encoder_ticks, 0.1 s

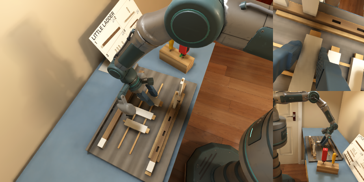R joints -13 75 70 -2 63 -2, 553 113 85, -46 -14 -88, -29 96 0, 33. Torso joints 415. Base. Camera 301 381 800, 41 -32 -85, -75 -66 -11
1899,2898,2848,2024,2768,2024,33,415,0,0,2048

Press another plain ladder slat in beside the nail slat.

1888,2813,3003,2028,2603,2028,20,415,0,0,2048
